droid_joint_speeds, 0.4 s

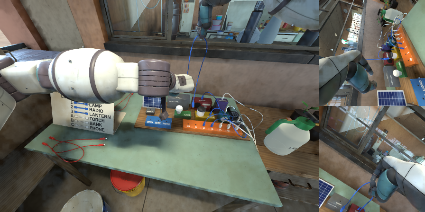R joints 134 39 -78 107 57 -86 66, 801 -81 489, 29 -1 -96, 96 -1 29, 0, tips 24 49 134, 28 65 136, 9 56 79. L joints 119 42 -86 132 33 -72 23, 678 2 288, 68 23 -70, -44 89 -13, 11, tips 21 -36 153, 23 -81 155, 8 -54 92. Torso joints 406. Base. Camera 231 12 585, 74 10 -66, 14 -99 0

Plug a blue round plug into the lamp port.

[0.00, 0.00, 0.00, 0.00, 0.00, 0.00, 0.00, 1.00, 0.000, 0.000, 0.000, 0.000, 0.000, 0.000, 0.000, 0.000, 0.000, -0.02, -0.77, -0.06, -0.49, -0.15, -0.84, 0.49, 0.90, 0.000, 0.000, 0.000, 0.000, 0.000, 0.000, 0.000, 0.000, 0.000, 0.001, 0.000, 0.000, 0.000]
